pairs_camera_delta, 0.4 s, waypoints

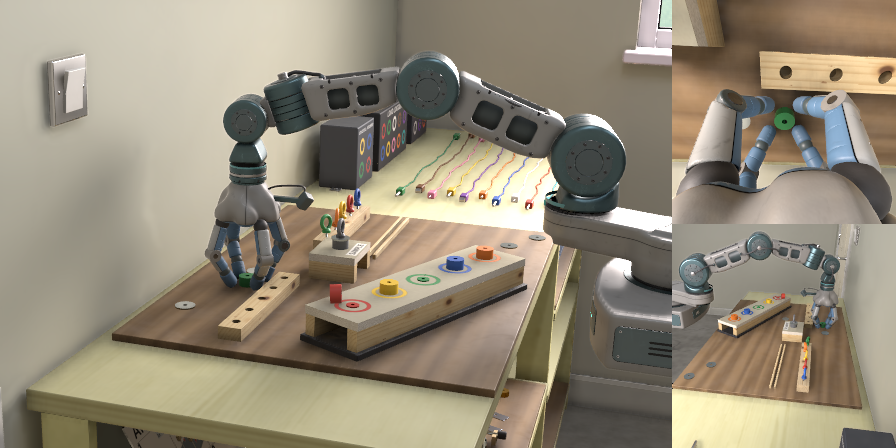R -145 83 1789, -2 96 28, -86 12 -49, 41, tips 0 -30 157, 30 0 158, 0 30 158, -30 0 157. Base. Camera 614, 3 -96 -28

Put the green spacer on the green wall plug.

position x=+0 y=+0 z=+0 grip=-17 thumb thumb_x=+0 thumb_y=+9 thumb_z=+1 index index_x=-10 index_y=+0 index_z=+0 middle middle_x=+0 middle_y=-9 middle_z=+0 ring ring_x=+9 ring_y=+0 ring_z=+0 | base forward=+0 left=+0 turn_left=+0.0
